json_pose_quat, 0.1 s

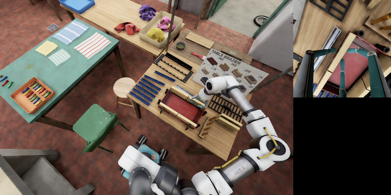R 610 -116 85, 3 -1 -100, -100 5 -3, 42, tips 0 -30 200, 22 14 199, -22 14 199. Base. Camera 105 25 970, 34 22 -91, 53 -85 -1
{"arm": {"position": [0.610, -0.116, 0.085], "rotation": [0.009, -0.689, 0.724, -0.015], "gripper": 0.042, "thumb": [0.000, -0.030, 0.200], "index": [0.022, 0.014, 0.199], "middle": [-0.022, 0.014, 0.199]}, "base": [0.000, 0.000, 0.000]}

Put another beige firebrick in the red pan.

{"arm": {"position": [0.610, -0.115, 0.094], "gripper": 0.044, "thumb": [0.000, -0.029, 0.200], "index": [0.024, 0.014, 0.199], "middle": [-0.024, 0.014, 0.199]}}
